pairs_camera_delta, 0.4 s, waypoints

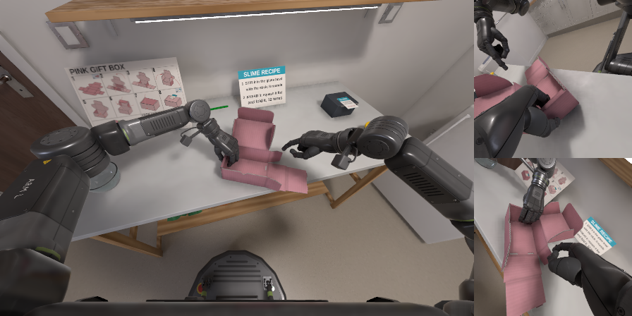R 214 3 530, -6 56 83, -62 -67 40, 0, tips 34 80 95, 29 111 121, 5 40 66, -10 37 66, -23 37 60. L -42 17 620, -4 60 80, -93 -31 20, 4, tips 15 -38 124, 21 -58 125, 4 -56 125, -12 -53 121, -28 -54 110. Base. Head 0 48. Camera 1332, 0 -61 -79

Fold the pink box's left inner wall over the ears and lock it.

R: position x=+30 y=+2 z=+14 rotation rx=-1.6 ry=+3.4 rz=+1.1 thumb thumb_x=+0 thumb_y=-2 thumb_z=+0 index index_x=+0 index_y=-1 index_z=+0 middle middle_x=+0 middle_y=+1 middle_z=-2 ring ring_x=+0 ring_y=+1 ring_z=-7 little little_x=+2 little_y=+1 little_z=-6 | L: position x=+0 y=+0 z=+0 grip=-4 thumb thumb_x=+0 thumb_y=+1 thumb_z=+0 index index_x=+0 index_y=+1 index_z=+0 middle middle_x=+0 middle_y=+1 middle_z=+0 ring ring_x=+0 ring_y=+1 ring_z=+0 little little_x=+0 little_y=+0 little_z=+0 | base forward=+0 left=+0 turn_left=+0.0 | head pan=+0.1 tilt=+0.1
